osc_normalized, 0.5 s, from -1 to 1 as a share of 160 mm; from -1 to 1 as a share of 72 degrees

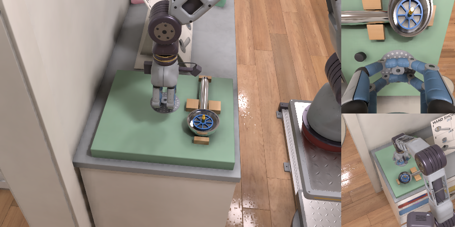R 765 29 98, 0 0 -100, -1 100 0, 0, tips 18 -7 130, 18 4 131, -18 4 131, -18 -4 131. Camera 686 746 785, 6 -70 -71, -99 -10 2

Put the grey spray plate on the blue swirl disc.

[-0.548, 0.134, 0.004, 0.000, 0.000, 0.000, 0.99, 0.000, 0.018, -0.012, 0.000, -0.025, -0.019, 0.000, -0.019, -0.022, 0.000, 0.020, -0.022]
